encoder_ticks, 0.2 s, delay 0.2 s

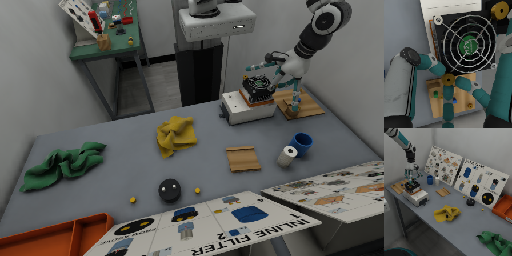R joints -23 34 104 -8 58 -92, 499 159 148, -20 -21 -96, -51 85 -8, 24, tips 0 -20 133, 112 -37 130, 12 16 133, -11 16 133, -108 -36 133. Torso joints 774. Base. Camera 979 -234 578, -64 9 -76, 20 98 -6
1783,2434,3227,1962,2709,999,24,0,-20,133,112,-37,130,12,16,133,-11,16,133,-108,-36,133,774,0,0,2048

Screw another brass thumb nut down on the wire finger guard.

1783,2434,3228,1961,2708,446,24,0,-20,133,112,-36,130,11,16,132,-11,16,133,-113,-37,129,774,0,0,2048
